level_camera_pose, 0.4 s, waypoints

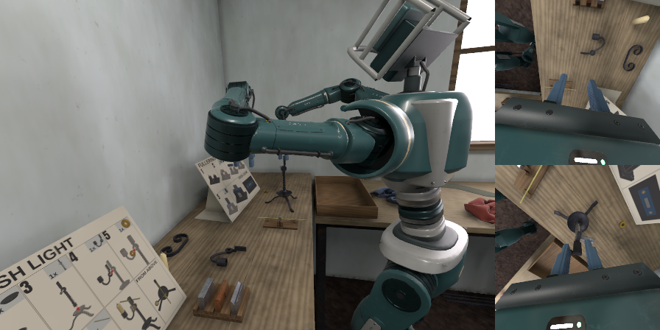R 155 255 1092, 1 100 0, -69 0 72, 28. L -23 175 709, 0 100 0, -94 0 35, 40. Base. Camera 498, -2 25 97, 100 7 0
R539564523501600500431500572028 L494544427500600500406500535040 B500500500

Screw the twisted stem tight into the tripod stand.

R539564523500600501400500494028
